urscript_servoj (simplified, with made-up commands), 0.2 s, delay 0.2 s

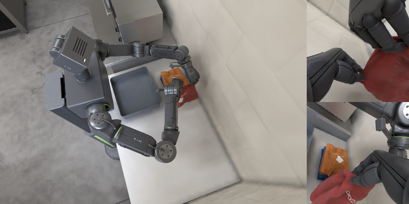R joints 75 43 -80 115 65 -55 16, 491 -39 288, 11 4 -99, 52 85 9, 2, tips 12 28 106, 18 43 106, 4 43 106, -11 41 103, -24 40 92. L joints 58 13 -47 77 69 -66 -38, 601 -40 286, 21 -15 -97, -19 96 -19, 0, tips 12 -30 106, 17 -43 106, 2 -40 106, -11 -38 102, -23 -40 91. Torso joints 837. Base. Camera 278 -487 1208, 6 39 -92, 96 -27 -5
right: servoj([1.3108, 0.7514, -1.3927, 2.0157, 1.1428, -0.9534, 0.2724])
right: rq_move(247)
right: set_thumb([0.012, 0.028, 0.106])
right: set_index([0.018, 0.043, 0.106])
right: set_middle([0.004, 0.043, 0.106])
right: set_ring([-0.011, 0.041, 0.103])
right: set_little([-0.024, 0.040, 0.092])
left: servoj([1.0176, 0.2322, -0.8246, 1.3502, 1.2040, -1.1570, -0.6625])
left: rq_move(255)
left: set_thumb([0.012, -0.030, 0.106])
left: set_index([0.017, -0.043, 0.106])
left: set_middle([0.002, -0.040, 0.106])
left: set_ring([-0.011, -0.038, 0.102])
left: set_little([-0.023, -0.040, 0.091])
set_torso([0.837])
set_base([0.000, 0.000, 0.0000])

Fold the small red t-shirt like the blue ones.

right: servoj([1.2747, 0.8816, -1.3900, 2.0850, 1.1411, -0.9164, 0.2529])
right: rq_move(255)
right: set_thumb([0.015, 0.056, 0.094])
right: set_index([0.016, 0.027, 0.099])
right: set_middle([0.004, 0.036, 0.102])
right: set_ring([-0.011, 0.039, 0.102])
right: set_little([-0.023, 0.040, 0.092])
left: servoj([1.0473, 0.1622, -0.9181, 1.2970, 1.2048, -1.0900, -0.6432])
left: set_thumb([0.016, -0.057, 0.094])
left: set_index([0.016, -0.028, 0.099])
left: set_middle([0.004, -0.033, 0.102])
set_base([0.000, 0.000, 0.0004])
